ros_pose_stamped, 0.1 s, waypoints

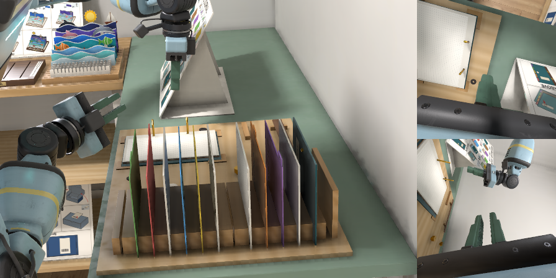R 318 102 177, 63 77 12, -39 17 91, 14. L 435 379 118, -9 0 -100, 0 100 0, 0. Base. Camera 446 -1199 628, 4 92 -38, 100 -6 -5
right_pose: {position: {x: 0.3177, y: 0.1018, z: 0.1767}, orientation: {x: 0.088, y: 0.656, z: 0.637, w: 0.394}}
right_gripper: {position: 0.0143}
left_pose: {position: {x: 0.4351, y: 0.3793, z: 0.1185}, orientation: {x: 0.000, y: -0.999, z: 0.002, w: 0.046}}
left_gripper: {position: 0.0000}
base: {forward: 0.0000, left: 0.0000, turn_left: 0.000}

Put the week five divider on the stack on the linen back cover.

right_pose: {position: {x: 0.3477, y: 0.0695, z: 0.2410}, orientation: {x: -0.018, y: 0.633, z: 0.650, w: 0.420}}
left_pose: {position: {x: 0.4352, y: 0.3790, z: 0.1187}, orientation: {x: 0.000, y: -0.999, z: 0.002, w: 0.042}}
left_gripper: {position: 0.0003}
base: {forward: 0.0001, left: 0.0004, turn_left: 0.000}
